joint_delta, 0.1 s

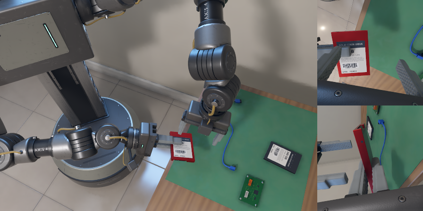R joints 59 -12 -79 74 -13 -22 -42, 523 336 896, 34 90 -27, 9 -31 -95, 9. L joints -49 137 31 94 -49 36 103, 540 397 936, 0 -23 -97, 58 79 -19, 94. Torso joints 643. Camera 849 222 1674, -52 12 -85, 33 94 -7

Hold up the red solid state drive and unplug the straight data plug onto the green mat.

R500500500500500500500491 L475524552473494520639500
